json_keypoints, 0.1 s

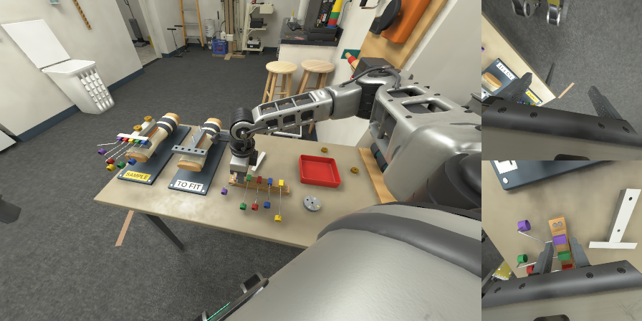R 392 -214 853, 2 -2 -100, 73 -68 3, 34. L 334 227 1095, 0 0 -100, 0 100 0, 110. Base. Head -31 47. Camera 108 -40 1285, 59 -35 -73, -51 -86 0
{"right": {"points": [389.5, -211.4, 972.5, 372.5, -195.4, 851.7, 412.2, -232.1, 853.3]}, "left": {"points": [334.2, 227.1, 1214.9, 334.2, 292.2, 1094.9, 334.3, 162.2, 1094.9]}, "base": [0.0, 0.0, 0.000], "head": [-0.534, 0.824]}

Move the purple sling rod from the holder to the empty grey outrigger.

{"right": {"points": [389.5, -211.7, 972.5, 381.3, -203.7, 852.1, 403.4, -224.1, 853.0]}, "base": [-0.2, 0.0, 0.000]}
